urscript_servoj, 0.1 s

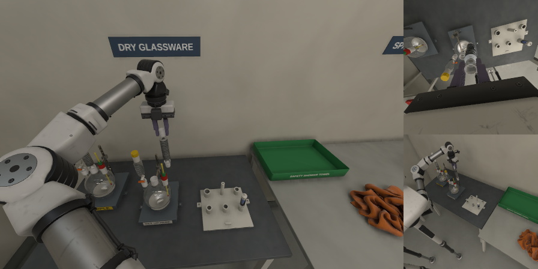R joints -58 108 75 84 73 106 148, 762 119 414, 0 0 -100, 2 -100 0, 25. Torso joints 671. Base. Camera 258 -5 741, 82 -5 -56, -6 -100 0
servoj([-1.0070, 1.8809, 1.3118, 1.4736, 1.2751, 1.8453, 2.5755])
rq_move(197)
set_torso([0.671])
set_base([0.000, 0.000, 0.0000])

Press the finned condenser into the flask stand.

servoj([-1.1155, 1.8788, 1.2754, 1.5179, 1.2659, 1.8689, 2.6299])
rq_move(253)
set_base([0.000, 0.000, -0.0002])
